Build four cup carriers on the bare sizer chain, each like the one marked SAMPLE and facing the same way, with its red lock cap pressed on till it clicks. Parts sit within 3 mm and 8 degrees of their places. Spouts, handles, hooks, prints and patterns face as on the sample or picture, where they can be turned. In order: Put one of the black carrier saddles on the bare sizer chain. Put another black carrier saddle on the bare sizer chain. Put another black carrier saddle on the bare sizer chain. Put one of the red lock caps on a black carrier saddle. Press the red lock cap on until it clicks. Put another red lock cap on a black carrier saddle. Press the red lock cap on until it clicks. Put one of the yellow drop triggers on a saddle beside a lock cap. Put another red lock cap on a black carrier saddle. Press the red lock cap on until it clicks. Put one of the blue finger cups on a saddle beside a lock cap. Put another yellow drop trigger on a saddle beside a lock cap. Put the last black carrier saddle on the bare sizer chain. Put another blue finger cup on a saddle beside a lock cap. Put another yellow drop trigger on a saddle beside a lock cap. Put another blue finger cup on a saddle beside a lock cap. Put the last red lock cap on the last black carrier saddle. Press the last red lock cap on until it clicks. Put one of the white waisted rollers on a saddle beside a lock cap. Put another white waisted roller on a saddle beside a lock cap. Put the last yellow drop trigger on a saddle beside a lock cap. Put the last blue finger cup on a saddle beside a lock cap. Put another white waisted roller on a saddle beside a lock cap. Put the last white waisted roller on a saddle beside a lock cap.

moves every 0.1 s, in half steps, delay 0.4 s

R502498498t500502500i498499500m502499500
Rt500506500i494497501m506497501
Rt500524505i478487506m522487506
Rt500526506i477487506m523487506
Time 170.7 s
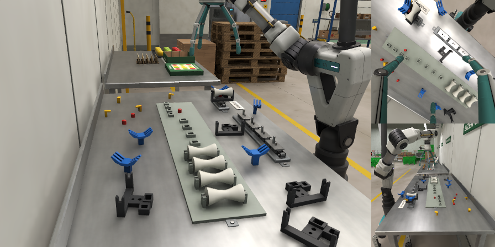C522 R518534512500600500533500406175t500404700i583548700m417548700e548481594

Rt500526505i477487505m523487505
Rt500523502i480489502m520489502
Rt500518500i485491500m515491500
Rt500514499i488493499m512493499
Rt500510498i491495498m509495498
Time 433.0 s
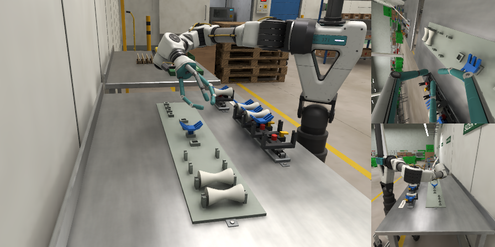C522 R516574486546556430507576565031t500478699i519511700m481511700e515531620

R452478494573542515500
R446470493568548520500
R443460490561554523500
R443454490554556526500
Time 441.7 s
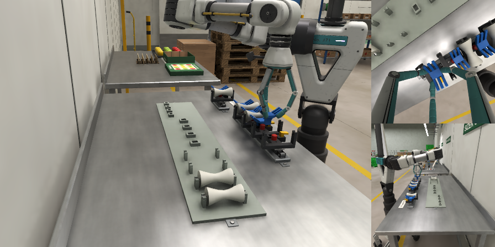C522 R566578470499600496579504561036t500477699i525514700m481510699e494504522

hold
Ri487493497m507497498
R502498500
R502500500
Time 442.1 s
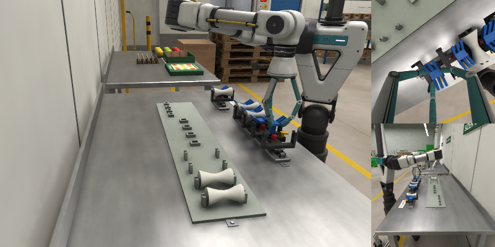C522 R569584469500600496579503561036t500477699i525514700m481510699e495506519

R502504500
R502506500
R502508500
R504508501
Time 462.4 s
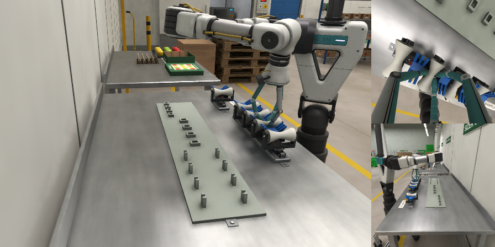C522 R566589483498599515482485597019t500479699i509509697m490509697e493512519

R507370516484500499500i498499500m502499500e493440554
R509366520478500498500e495438564
R509384520478500498500
R507412517482500497500
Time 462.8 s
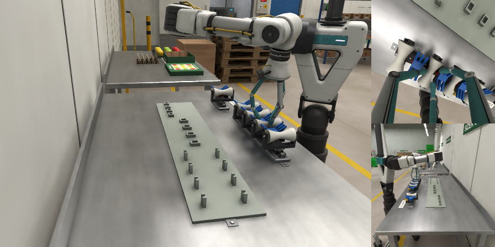C522 R566583483498599515482485597039t500475700i523513700m477513700e494510520

R506446511
hold
hold
hold
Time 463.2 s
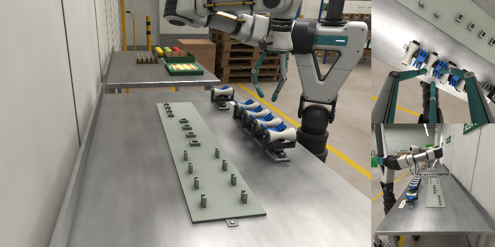C522 R567564484499600504482496598036t500475700i521512700m478512700e493500528

hold
hold
hold
hold
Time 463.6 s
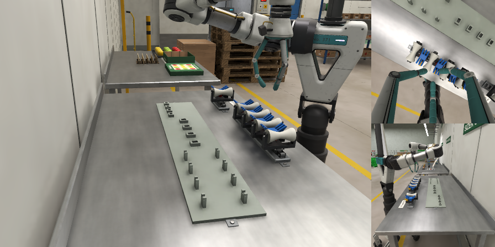C522 R567557485500600500482500598036t500475700i521512700m479512700e493498531

hold
hold
hold
hold
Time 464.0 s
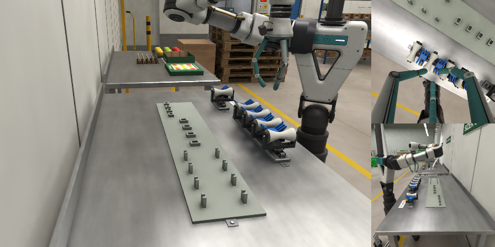C522 R567557486500600500482500598036t500475700i521512700m479512700e493498531

hold
hold
hold
hold
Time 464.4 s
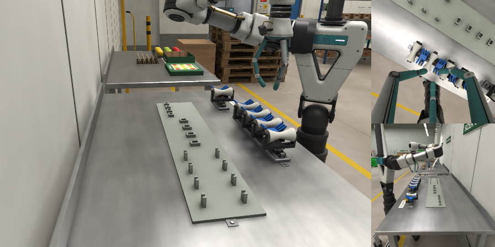C522 R567557486500600500482500598036t500475700i521512700m479512700e493498531

done
